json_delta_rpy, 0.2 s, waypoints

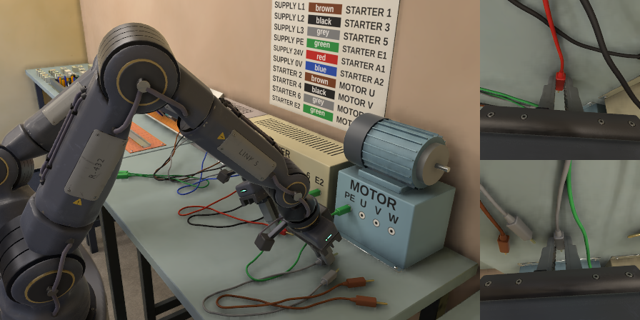R 547 -331 17, 50 0 -86, 1 100 0, 12. L 542 -189 18, 16 -46 -87, 94 33 0, 12. Base. Camera 6 -831 526, 52 76 -39, 83 -56 0

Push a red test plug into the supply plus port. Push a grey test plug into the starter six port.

{"right": {"position": {"x": -1.9, "y": -0.2, "z": 3.7}, "rotation": {"roll": -0.1, "pitch": 0.0, "yaw": -0.1}, "grip": 0.00}, "left": {"position": {"x": -1.8, "y": 7.0, "z": 6.9}, "grip": 0.00}, "base": {"forward": -0.2, "left": 0.0, "turn_left": 0.0}}
